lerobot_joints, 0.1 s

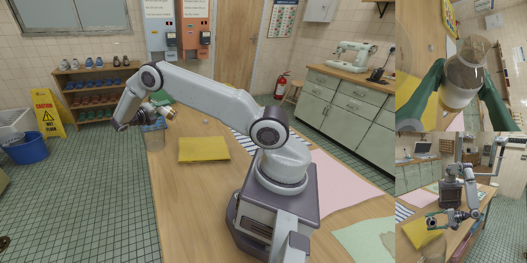R joints -4 69 73 -77 89 -97, 482 -180 223, -10 -98 -16, -51 -8 86, 44. Camera 40 381 566, 37 -75 -55, -89 -45 0
{"j1.pos": -3.8, "j2.pos": 69.1, "j3.pos": 73.3, "j4.pos": -76.9, "j5.pos": 88.7, "j6.pos": -97.2, "grip.pos": 44}

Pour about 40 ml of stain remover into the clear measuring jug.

{"j1.pos": -3.6, "j2.pos": 72.9, "j3.pos": 68.2, "j4.pos": -77.6, "j5.pos": 91.7, "j6.pos": -106.9, "grip.pos": 34}
